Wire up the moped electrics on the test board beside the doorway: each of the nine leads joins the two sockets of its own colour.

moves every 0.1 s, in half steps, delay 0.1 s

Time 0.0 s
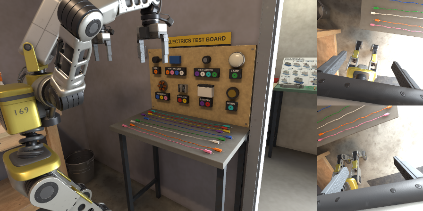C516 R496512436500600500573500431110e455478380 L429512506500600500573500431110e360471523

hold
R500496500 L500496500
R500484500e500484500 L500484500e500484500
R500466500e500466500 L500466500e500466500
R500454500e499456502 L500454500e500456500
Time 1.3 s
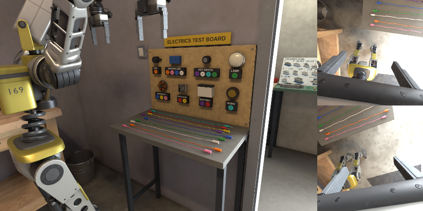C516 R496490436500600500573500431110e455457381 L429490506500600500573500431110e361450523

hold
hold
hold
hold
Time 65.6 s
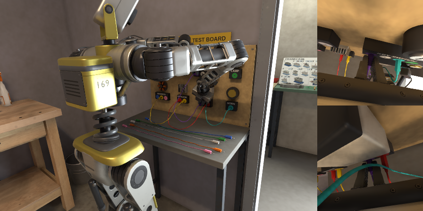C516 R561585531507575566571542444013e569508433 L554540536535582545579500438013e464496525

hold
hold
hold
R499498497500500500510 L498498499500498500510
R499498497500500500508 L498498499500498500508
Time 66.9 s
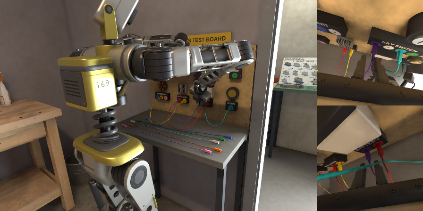C516 R556582522512575565567542439021e572509427 L546538530533583545582498443021e460494527

R457496409493528501500e512504466 L409530474496476503500
R457502405493532501500e505506478 L403544485496472503500
R461510402491536500500e504510489 L405556490496468503500
R468518402488536498500 L406566496496466503500
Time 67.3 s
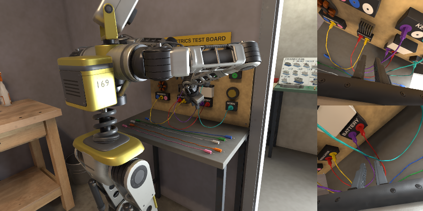C516 R547581502525578558552539424021e574510419 L526546525524584549592497460021e452493533

R477520407488536498500 L410568498498464503500
R491528413487536499500 L412576501498462503500
R506532419487536499500 L418578503499462502500
R521536429485538498500 L424578505501462503500
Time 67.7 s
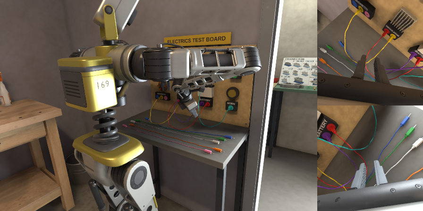C516 R543585483540582542530532410021e574514418 L507561525509585552599498486021e445500537

R531538440485538498500 L429576508501462503500
R539538451486536497500 L433576513501462503500
R546536459488536498500 L438574516501462503500
R551534467487536499500 L444570522502462501500
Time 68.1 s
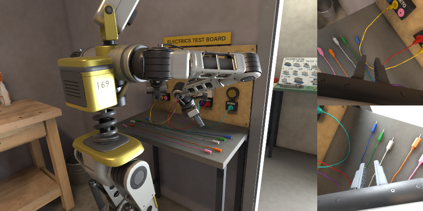C516 R550593470550584521504522402021e574519417 L492577527493585553599500514021e441510540

R558532475487536499500 L448566524502462501500
R559530485488534498500 L453564527502464501500
R561528493488534498500e496506511 L460560530501466503500
R562524500488536500500e494504519 L468554533501468503500
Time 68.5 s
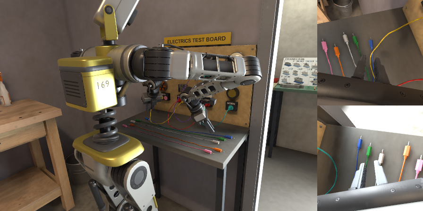C516 R563600466553585499478512403021e574522415 L481592533477584550591500541021e437519541

R562520507488536500500 L475548536502470501500
R561512514488536500500 L484540541503474499500
R556506520489534499500 L491532545504476500500
R547502519489530499500 L497520542502480501500
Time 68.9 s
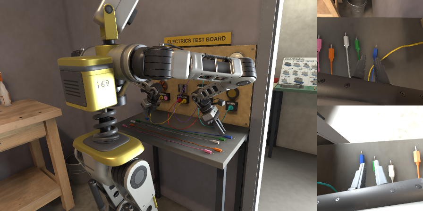C516 R576604467550584477452504412021e573523420 L476602541466583545580500560021e434524541

R535500515491524500500 L504512534502486501500
R520498509496514500500 L504504521
L501500507500498500500
hold
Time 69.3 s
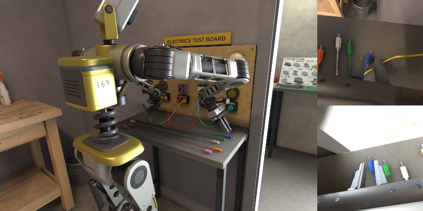C516 R583604470545582465440499420021e570525427 L477604547462582542574500567021e435526540

hold
R500516500500494500500 L493506508500510500500
R501532498503490499500 L485512515503516499500
R499532497503492499500 L485520515503512499500
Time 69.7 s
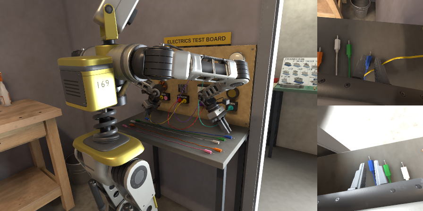C516 R583606470546582466442500419021e570525427 L475605549463582544577500564021e434526540

R499524497500496500500 L492526510
R500514500 L498526503
R500506500 L502520497
L507510492
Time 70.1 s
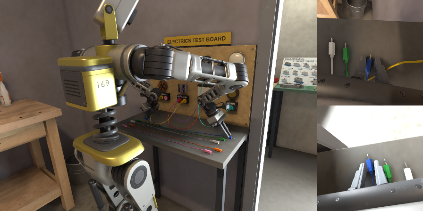C516 R583611470548582468444500417021e569528427 L474610550465582546579499561021e433528540

L508504490
L508502490
L507502492
L505500496
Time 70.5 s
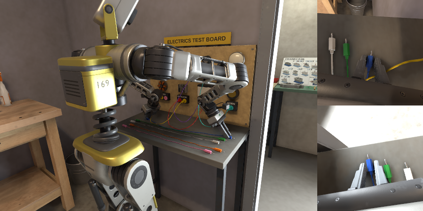C516 R583611470548582468444500417021e569528427 L475611548465582546579499561021e434529540

L502500497
hold
R500500500500500500479 L500500500500500500479
hold
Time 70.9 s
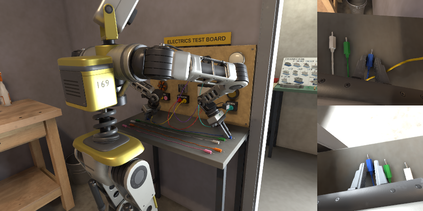C516 R583611470548582468444500417018e569528427 L476611548465582546579499561021e435529539

hold
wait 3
R489488499500494500500 L492484493498504499500
R477472496500490500500 L484470484497510501500
R463458493500484500500 L469460474499514502500
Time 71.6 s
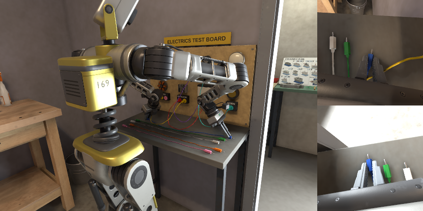C516 R582610470548582469446500416013e570527427 L475610547466582546580499560013e434528540

R449452492500480500500 L457456467498518503500
R437446494499478502500 L449458460496520503500
R426440497497476501500 L444466457496522503500
R421438506497472501500 L446472458496524503500
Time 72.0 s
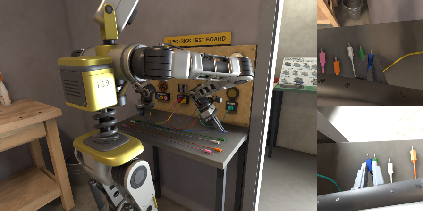C516 R571600468552582477458500409013e572522424 L467601540471583549587501549013e425522543

R418436516499470502500 L448474462497526505500
R419436526502468501500 L456476468497526505500
R421436534502468501500e481452551 L465480476498528503500
R426436546500466500500e470442561 L482482495499530502500
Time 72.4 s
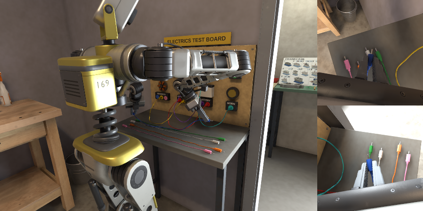C516 R551584472556583491483500401013e569513432 L455594531480583552596505529013e414518544

R431436558500466500500e463436562 L498484512499530502500
R437438568502464501500e460436555 L512484527500530500500
R443440573503464502500e461446545 L522484538500532500500
R445442577503464502500 L531484547501532498500
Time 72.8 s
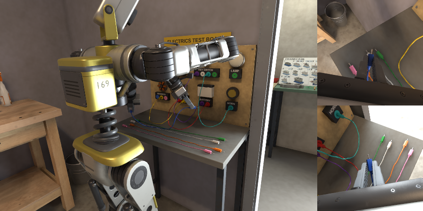C516 R539572483556582504506501400013e563502442 L454591534491583555599505509013e409514544

R450444582503464502500 L536486554501532498500
R452444586503462502500 L540486559501532498500
R456444588504462500500 L546488562500532496500
R459446589506464501500 L549488564500532496500
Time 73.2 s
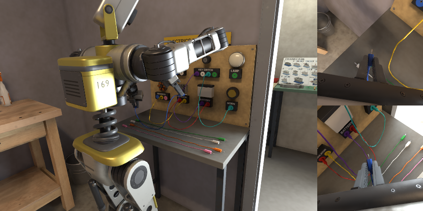C516 R527559501552583521533503406013e556495449 L462588545505583556599505485013e402509543

R462448593505466503500 L549488564502532497500e484498496
R467450596503466502500 L551490565501530498500e489500499
R473454597504468500500 L549492564501528498500e500498500
R482460598504470500500 L547494563500528496500e506490501
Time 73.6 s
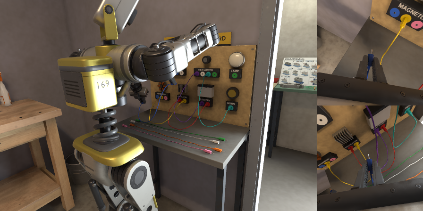C516 R519548521543583536556506418013e549491455 L473586559519583553593502462013e399508542

R492468596503472502500 L545496559500526496500
R505476590503476502500 L542496556501522498500
R517488580503480499500 L539500549501518498500
R523494566503484499500 L534500542501514498500
